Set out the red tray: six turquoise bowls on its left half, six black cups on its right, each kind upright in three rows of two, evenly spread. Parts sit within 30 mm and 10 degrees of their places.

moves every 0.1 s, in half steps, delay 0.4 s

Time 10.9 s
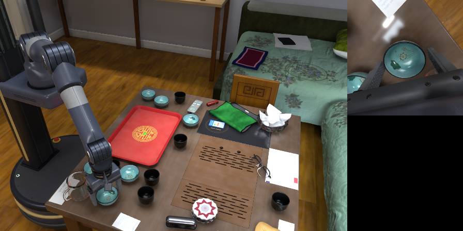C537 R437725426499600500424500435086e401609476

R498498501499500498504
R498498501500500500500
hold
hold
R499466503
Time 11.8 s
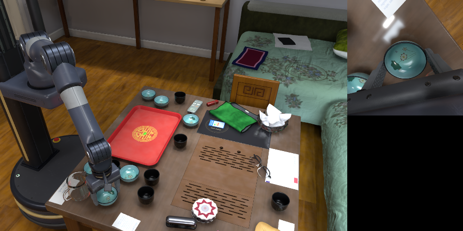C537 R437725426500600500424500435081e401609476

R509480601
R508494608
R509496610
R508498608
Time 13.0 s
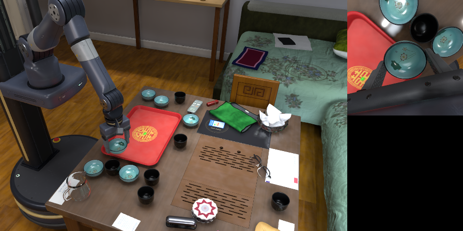C537 R442708478500600500424500435081e409576504

R510498607
R508498608
R509500605
R508518596
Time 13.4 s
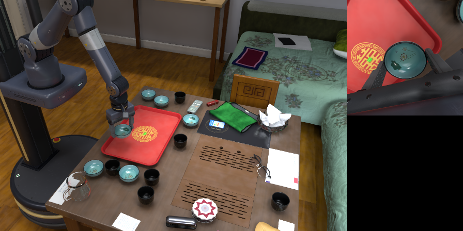C537 R444708502500600500424500435081e413572517

R507536583
R504544552
R501542521
R499526506
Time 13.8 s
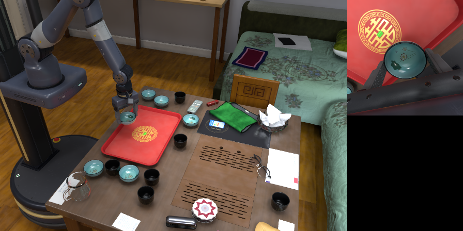C537 R446708525500600500424500435081e417570532

hold
hold
hold
hold
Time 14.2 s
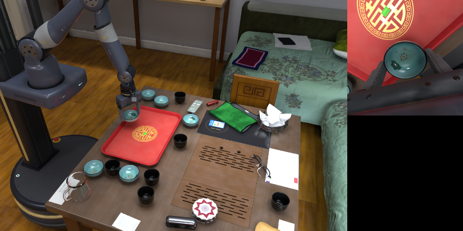C537 R447717537500600500424500435081e424577540

hold
R499500498
hold
R499498498
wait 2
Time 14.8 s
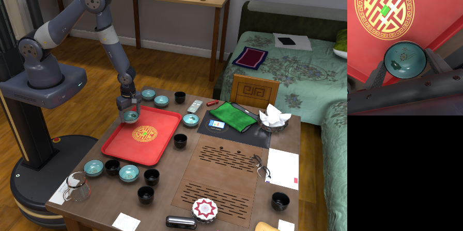C537 R447718538500600500424500435081e425578540

hold
R499510498
R501520497
R500524500
R498520501
R497516499
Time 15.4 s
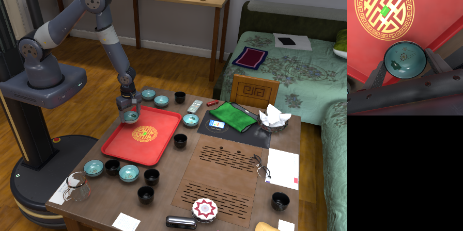C537 R447718537500600500424500435081e425578540

R499510498500500500517
R500504500
hold
hold
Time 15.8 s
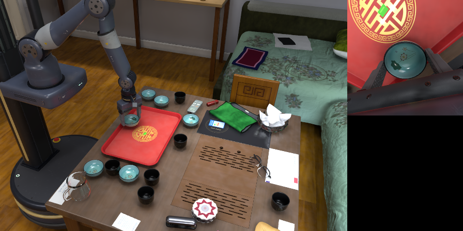C537 R447723537500600500424500435081e428582539

hold
hold
R498468497
R494438487
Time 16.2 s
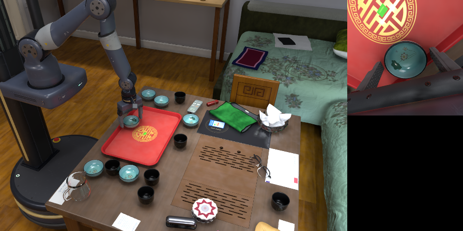C537 R447724537500600500424500435098e429583539

R483434461
R472450433
R464472412500500500500
R461490404
R459500401
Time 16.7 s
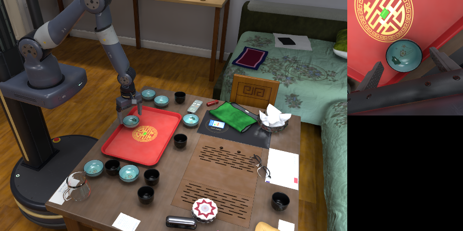C537 R446716535500600500424500435098e425578539

R459500401
R459500401
R461500404
R460500402
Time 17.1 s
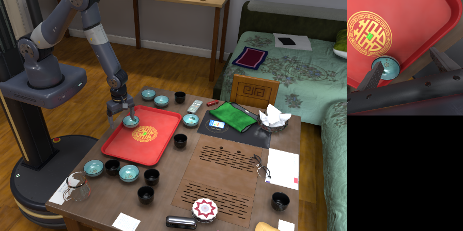C537 R439711516500600501424500435098e417572526

R460498402
R460498402
R461500404
R462502406
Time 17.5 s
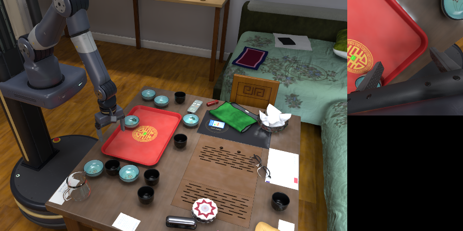C537 R431711494500600500424500435098e410572511

R465504409
R472510433
R482514457
R492508479
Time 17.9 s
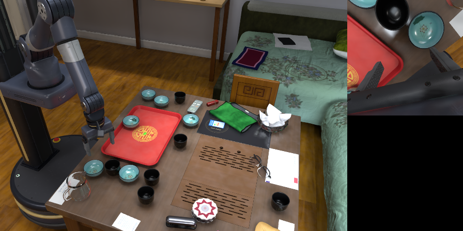C537 R422711473500600500424500435098e401574498

R497502495
hold
hold
hold
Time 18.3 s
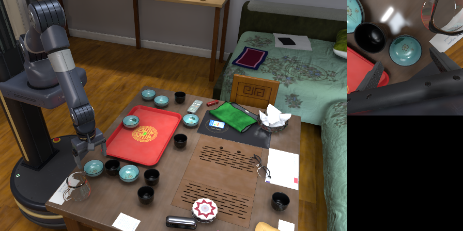C537 R417713460500600500424500435098e396578489

hold
hold
R501498502
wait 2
R498500501
hold
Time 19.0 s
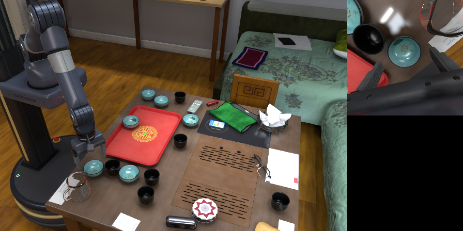C537 R417714460500600500424500435098e396579489

R498512501
R499534503
R499548503
R498550501
R498536501500500500478
R500516500
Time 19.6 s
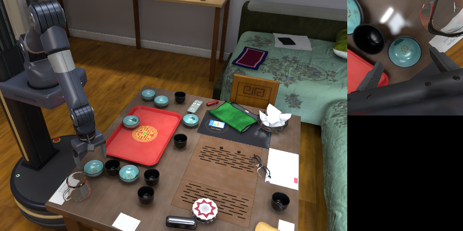C537 R417715460500600500424500435098e396580488

R498504501
R498500501
hold
hold
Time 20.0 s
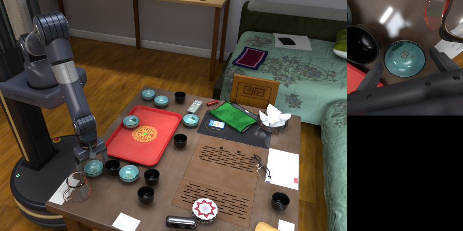C537 R417725460500600500424500435095e399588485

R498500501500500500494
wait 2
R499468503
R501438506
R515422521
R529428543
R546450563
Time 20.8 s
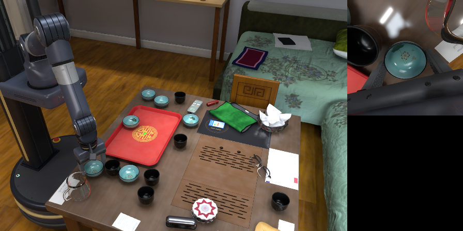C537 R417725460500600500424500435081e399588485

R555478577
R559494583
R560498585
R559500583
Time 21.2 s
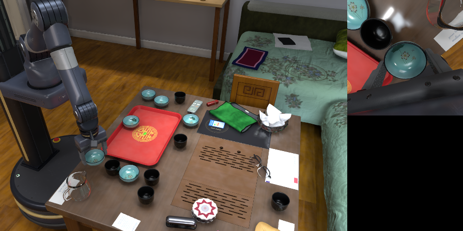C537 R421711465500600500424500435081e397576493

R561498582
R561498582
R559498583
R559500583
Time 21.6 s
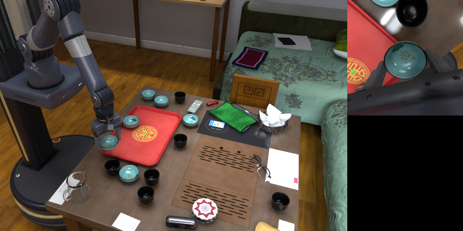C537 R433708483499600500424499435081e406573505

R559500583
R559498583
R559500583
R557510580
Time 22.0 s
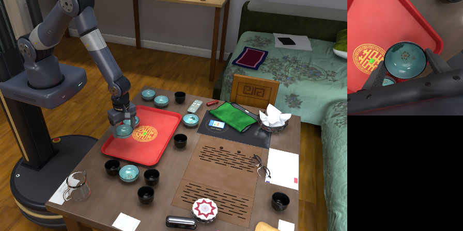C537 R447708501499600500424499435081e414573517

R552520572
R532530548
R513532520
R503520505
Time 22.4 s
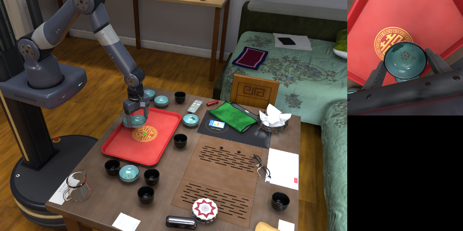C537 R460708519499600500424500435081e421575530

R500506500
hold
hold
hold
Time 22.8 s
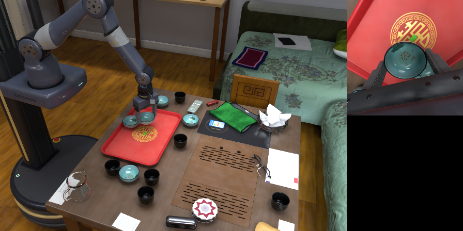C537 R467714530499600500424500435081e427582536

hold
hold
R496496498
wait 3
R500516500
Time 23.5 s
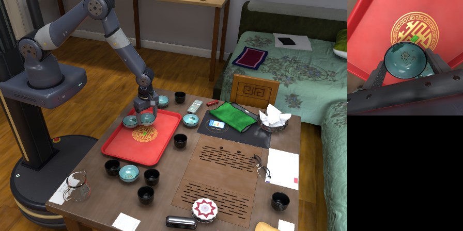C537 R467715530500600500424500435081e428583536

R502532499
R499536498
R499530498499500498500
R497522499
R498512501500500500517
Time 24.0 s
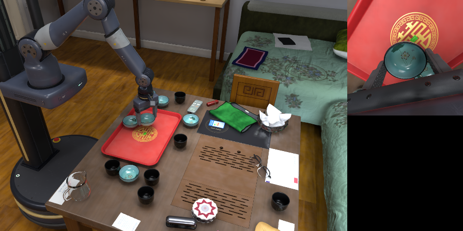C537 R467716530500600500424500435081e428584536

R498506501
hold
R499498498
hold
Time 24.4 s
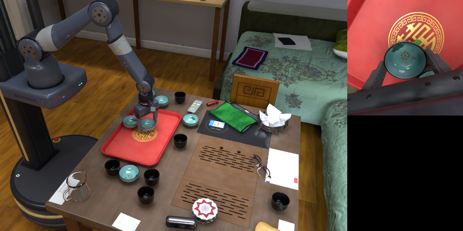C537 R467724530500600500424500435081e431589536

hold
hold
R497464495
R496432486
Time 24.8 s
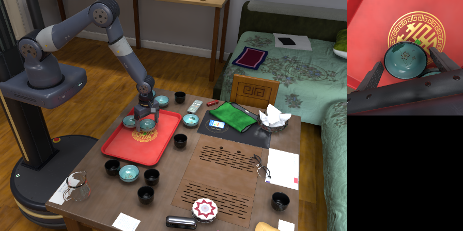C537 R467724530500600500424500435098e432590536

R489432452
R483456419
R479476398
R479492391
R479498386
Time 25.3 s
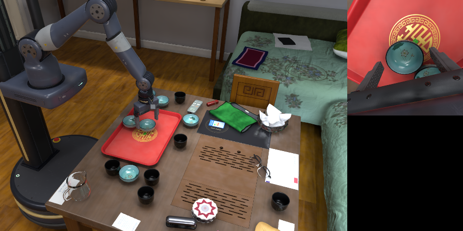C537 R467717528500600500424500435098e428584535

R478500389
R478500389
R478500389
R478498389
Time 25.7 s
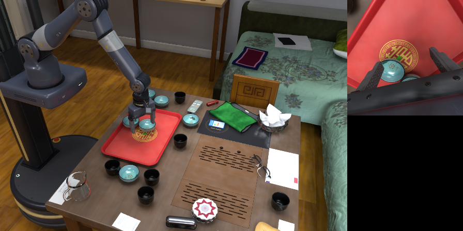C537 R464711508500600500424500435098e422580523

R479498391
R479500391
R479504395
R484508421
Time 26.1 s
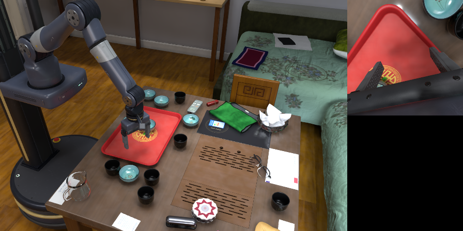C537 R459711484500600500424500435098e418584508

R488514451
R495510477
R499502494
hold
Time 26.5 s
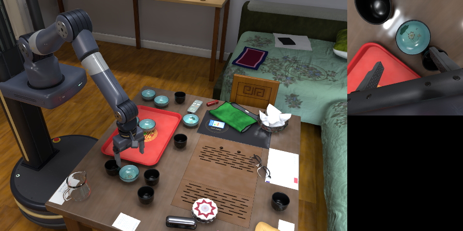C537 R455712460500600500424500435098e413590496

hold
hold
hold
R499498503
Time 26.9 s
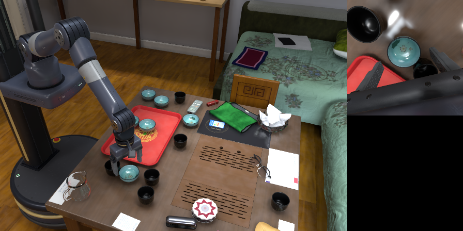C537 R454714453500600500424500435098e412594492

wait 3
R499522503
R499546503
R499552503
R500542500499500498478
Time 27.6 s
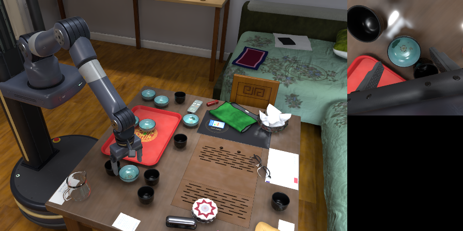C537 R454714453500600500424500435098e412594492

R498526501
hold
hold
R500498500
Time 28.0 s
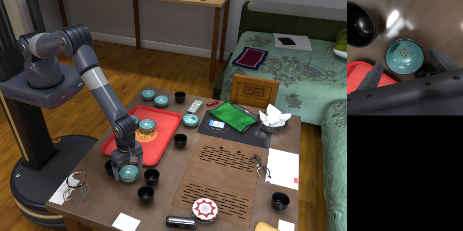C537 R454723453500600500424500435098e414599491

hold
R498498501500500500495
R498498501
hold
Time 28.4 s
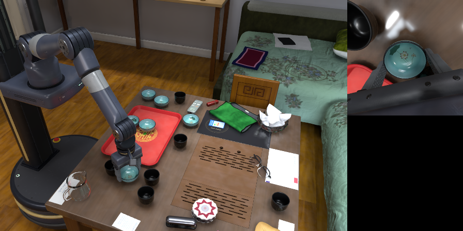C537 R454725453500600500424500435080e414602490

hold
R498466501
R501434506
R512422528
R526430552
R537452574
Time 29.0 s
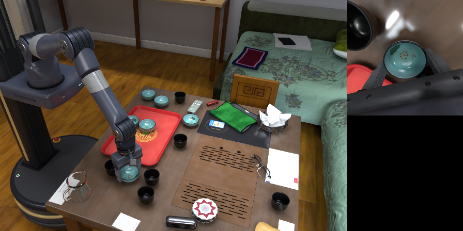C537 R454725453500600500424500435080e414602490

R542480590
R544496597
R546496596
R545498595
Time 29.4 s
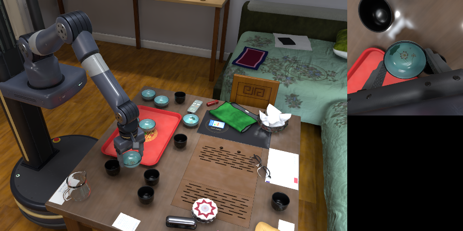C537 R458709461500600499424500435080e413590496

R545498595
R546498596
R546498596
R545498595
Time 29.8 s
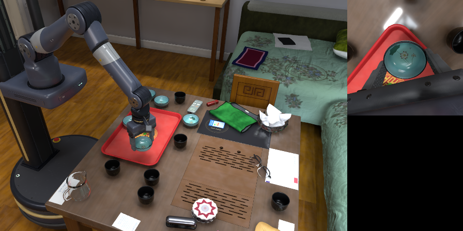C537 R468708482500600499424500435080e419586508

R544500593
R543510591
R539520582
R527528554
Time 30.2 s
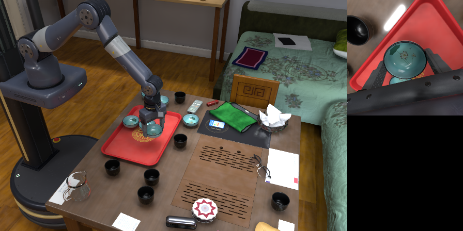C537 R478708503500600500424500435080e425586520

R510532524
R501522506
hold
hold
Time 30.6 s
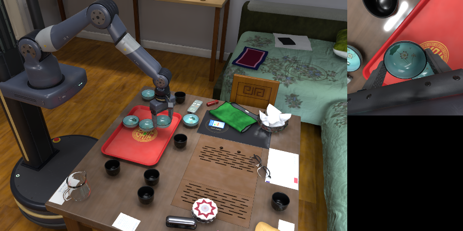C537 R487711522500600500424499435080e431590532

hold
hold
hold
R498498497
hold
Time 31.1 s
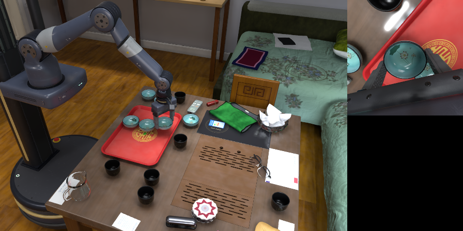C537 R488715523500600500424500435080e433593533

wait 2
R498514501
R498530501
R498536501
R499530498
R497522499
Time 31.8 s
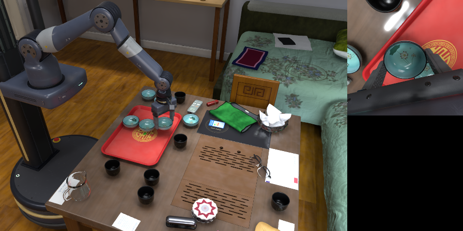C537 R488715523500600500424500435080e433593533

R497512499500500500518
R498504501
R500500500
hold
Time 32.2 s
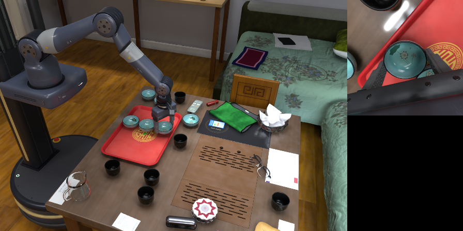C537 R488723523500600500424500435080e435599533

hold
hold
R500466500499500498500
R509438504498500497500
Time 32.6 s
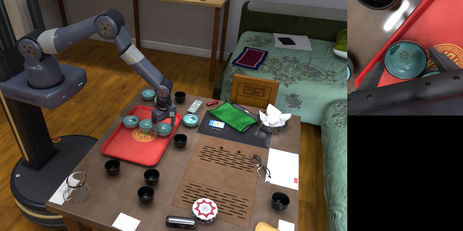C537 R488725523500600500424500435098e436600533

R535434518494500494500
R563450534491500494500
R584470544490500492500
R590492545490500492500
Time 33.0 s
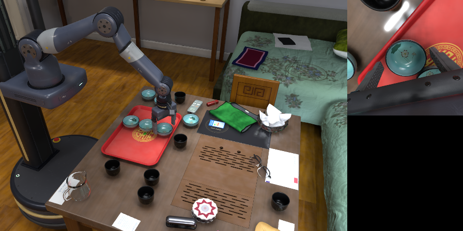C537 R488720523501600499424500435098e435598533

R591500547490500492500
R584504544490500492500
R562508532493500493500
R540512520497500495500
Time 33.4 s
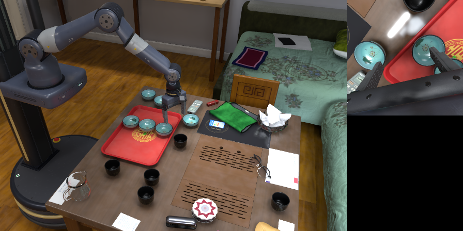C537 R503711531506600493424500435098e435596540

R519508507498500497500
hold
hold
hold
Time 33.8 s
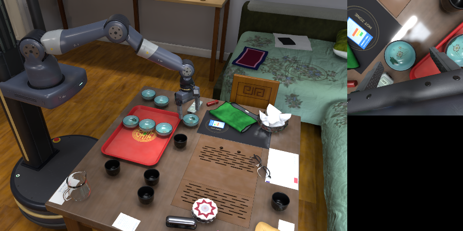C537 R519713539510599487424500435098e440610547

R499522503
R500544504
R500552504
R498542501499500498478
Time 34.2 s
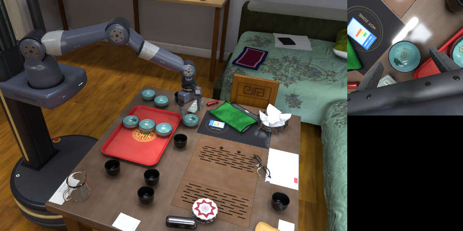C537 R520714540511599487424500435098e441613548

R497526499
hold
R499498498
hold
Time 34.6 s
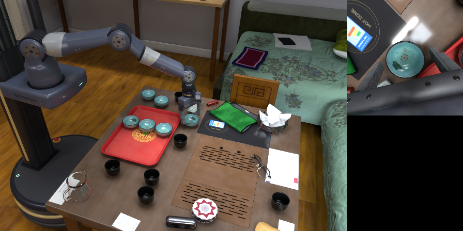C537 R521723541511599487424500435098e442620549

hold
R497498499502498499494
hold
R499498498500500500500
R500498500
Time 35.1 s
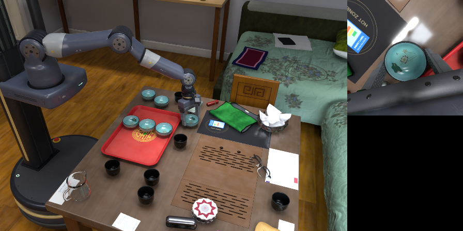C537 R521725541511598486424500435081e442623549

hold
hold
R497470499500502500500
R493442500500506500500
